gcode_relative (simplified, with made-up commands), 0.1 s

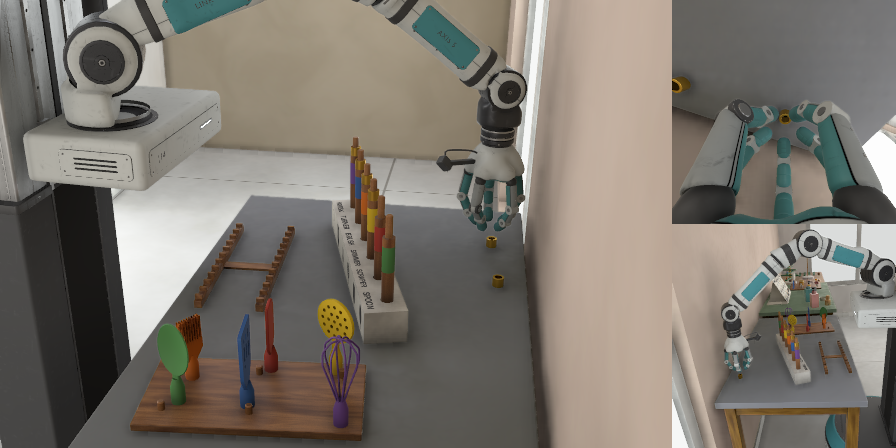R 668 260 58, -1 0 -100, 45 89 -1, 33, tips 0 -25 147, 23 -8 146, 14 20 147, -14 20 147, -23 -7 146. Base. Camera 723 -1165 669, -22 89 -41, 97 24 0

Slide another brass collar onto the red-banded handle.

G91 G1 X1.5 Y1.6 Z-3.1 A0.0 B0.0 C0.0 S33.1
